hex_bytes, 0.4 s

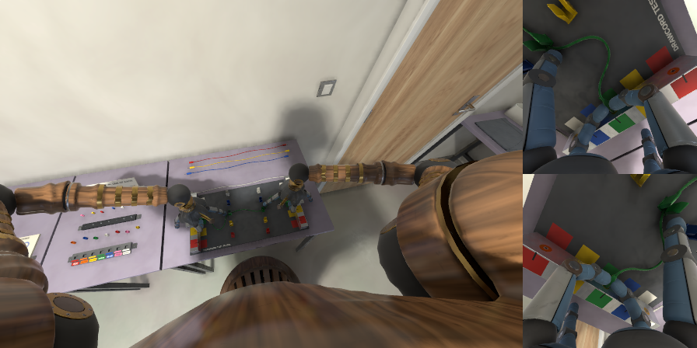R 146 877 374, 0 100 0, -11 0 99, 3, tips 0 -11 161, 128 0 172, 4 11 161, -116 0 177. L -299 875 279, 0 100 0, 28 0 -96, 3, tips 0 12 162, 116 0 177, 6 -11 162, -116 0 177. Base. Camera 1755, 0 85 53, 100 0 0

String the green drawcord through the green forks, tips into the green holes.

8247F87FF800800800FFF8008008008008008007EF7FD7FF80080080081E7F98018037FF91CFFF8008008008008008007F37F3810800800800800800800
